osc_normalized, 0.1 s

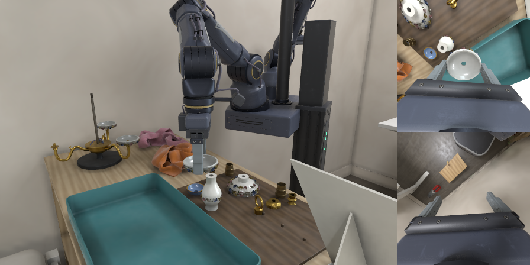R 41 -439 346, 0 0 -100, 87 50 0, 110. L -53 714 172, 0 0 -100, -45 89 0, 80. Base. Camera -382 1232 430, 51 -81 -29, -85 -53 -2

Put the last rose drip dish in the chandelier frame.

[0.000, 0.000, 0.000, 0.000, 0.000, 0.000, -1.00, 0.000, 0.000, 0.000, 0.000, 0.000, 0.000, -0.28, 0.008, 0.000, -0.005]
